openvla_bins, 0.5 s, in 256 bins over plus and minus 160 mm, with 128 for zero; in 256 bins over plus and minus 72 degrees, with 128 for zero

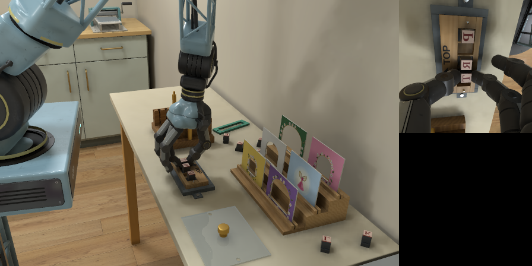R -43 71 1080, -13 91 38, -93 2 -37, 13, tips 0 -19 175, 30 50 178, 0 17 179, -30 51 178. Camera 1378, 1 -90 -43

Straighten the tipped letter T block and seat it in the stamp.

128 128 128 128 128 128 55 128 110 130 128 118 129 128 144 131 128 118 128
